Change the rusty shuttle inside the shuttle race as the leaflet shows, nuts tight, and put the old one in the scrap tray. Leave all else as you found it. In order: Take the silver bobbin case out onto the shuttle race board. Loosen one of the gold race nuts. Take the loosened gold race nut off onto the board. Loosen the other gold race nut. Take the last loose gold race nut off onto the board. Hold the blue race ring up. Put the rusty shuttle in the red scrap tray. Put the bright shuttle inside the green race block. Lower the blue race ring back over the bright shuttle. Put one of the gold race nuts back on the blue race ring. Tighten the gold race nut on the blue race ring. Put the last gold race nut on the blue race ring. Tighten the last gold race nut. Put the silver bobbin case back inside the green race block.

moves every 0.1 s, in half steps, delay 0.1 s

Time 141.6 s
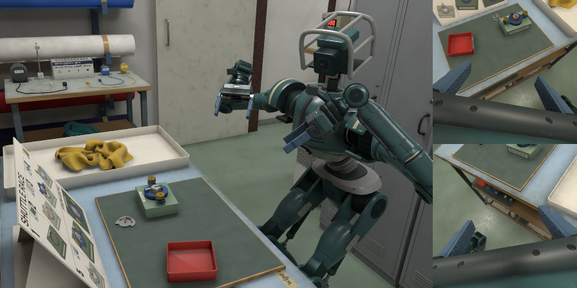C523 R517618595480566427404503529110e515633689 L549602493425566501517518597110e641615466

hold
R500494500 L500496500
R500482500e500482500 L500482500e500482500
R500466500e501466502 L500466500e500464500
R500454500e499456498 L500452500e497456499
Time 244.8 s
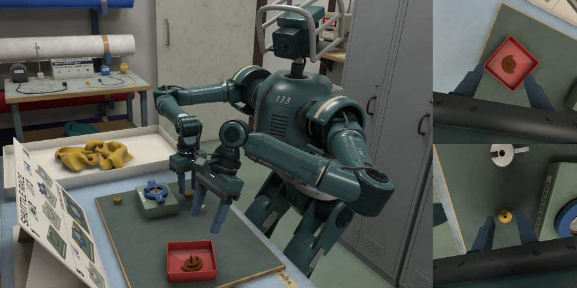C523 R481659523500600500422500438036e457603595 L497629439471593478441500580070e581600429

R500514500
R500504500
hold
R500500500500500500477
hold
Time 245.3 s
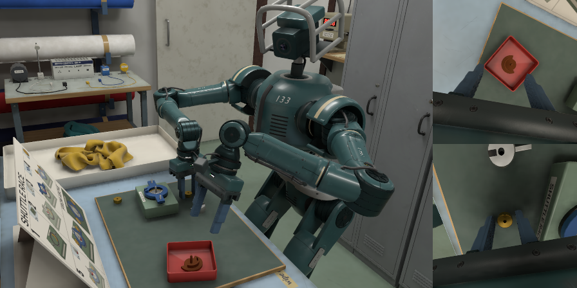C523 R481662523500600500422500438036e458605595 L497629439471593478441500580070e581599429

hold
hold
hold
hold
R500480500500496500500
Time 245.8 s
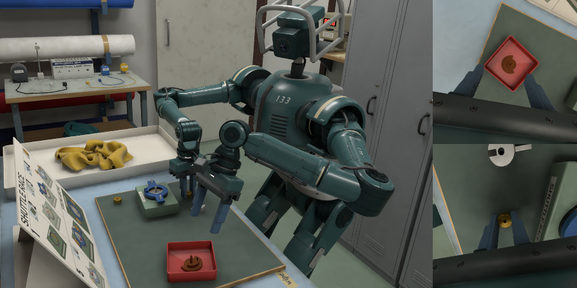C523 R481662523500600500422500438021e458605595 L497629439471593478441500580070e581599429

R499456498500484500500
R496436493500452500500
R490426485500422500500
R477430469498408501500
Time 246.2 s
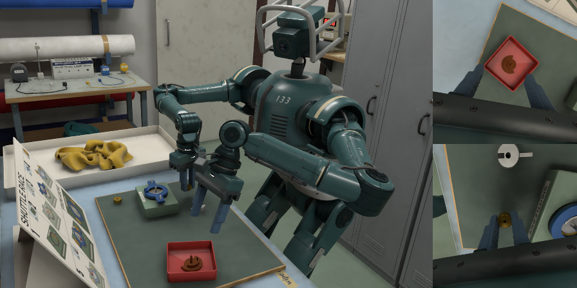C523 R481653523500600500434500425021e457600594 L497629439471593478441500580070e581599429

R467446454498404501500
R460468443501404502500
R454488434499404503500
R452502431498404501500
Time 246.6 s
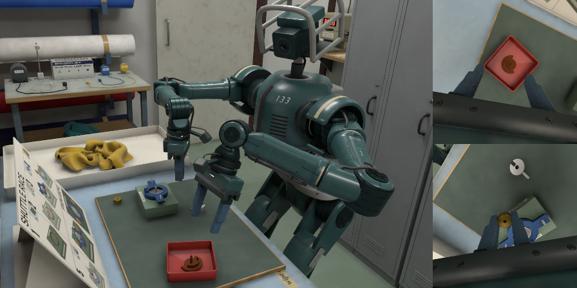C523 R474641514500600501499501400021e459593587 L497629439471593478441500580070e581599429

R451510434498408501500
R463520448498434501500
R476528468498464501500
R487520484498484501500
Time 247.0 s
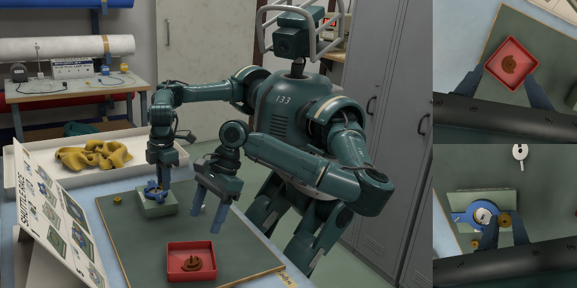C523 R464643500501600501558500419021e463594575 L497629439471593478440500580070e581599429

R497506495498494501500
hold
hold
R498500501
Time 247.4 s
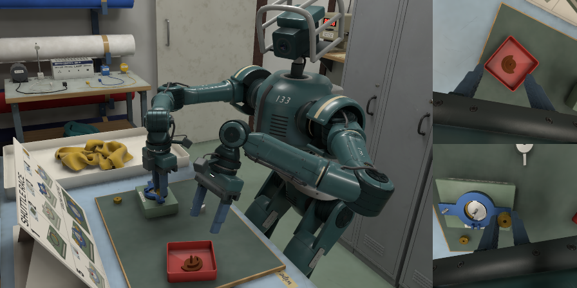C523 R463645498500600500564500424021e464595573 L497629439471593478441500580070e581599429

R497500502
R497506502
R500512500
R500516500
